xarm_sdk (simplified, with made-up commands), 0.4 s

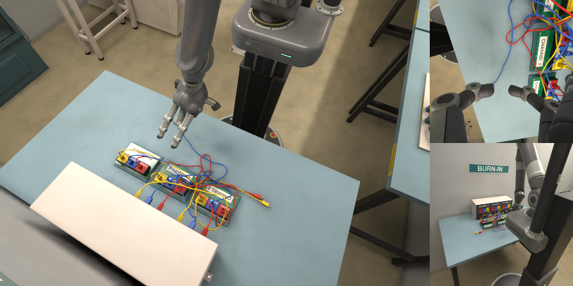R 376 -144 145, 9 -9 -99, 98 -16 10, 26, tips 0 -26 157, 30 124 157, 0 23 160, -30 125 157. Base. Camera 778 135 839, -44 -20 -87, -43 90 1
arm.set_servo_cartesian([375.8, -143.8, 145.4, 174.2, 4.0, 80.1])
arm.set_gripper_position(144)
arm.move_thumb(0.0, -25.7, 157.5)
arm.move_index(30.3, 124.5, 156.8)
arm.move_middle(0.0, 23.5, 160.2)
arm.move_ring(-30.3, 124.5, 156.8)
base.move(0.0, 0.0, 0.0)

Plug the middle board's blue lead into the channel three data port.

arm.set_servo_cartesian([334.2, -187.4, 128.1, 176.6, 6.0, 59.0])
arm.set_gripper_position(145)
arm.move_thumb(0.0, -25.9, 157.4)
arm.move_index(30.3, 123.8, 157.4)
arm.move_middle(0.0, 23.6, 160.1)
arm.move_ring(-30.3, 123.9, 156.8)
base.move(0.1, 0.0, 0.0)
